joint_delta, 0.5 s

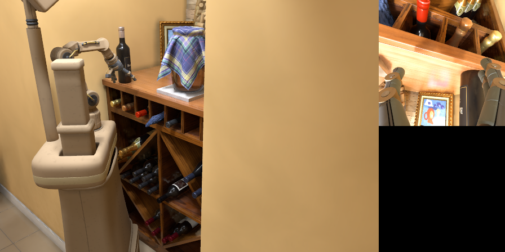R joints 40 -31 125 -16 64 -125, 244 -152 1130, 42 -34 -84, 42 89 -15, 105, tips 0 -61 122, 10 59 123, -10 59 123. Torso joints 452. Camera -1456 -387 1603, 91 -5 -40, -6 -100 0

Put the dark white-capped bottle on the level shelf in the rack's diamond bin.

R357497379515476639499t500500500i500500500m500500500
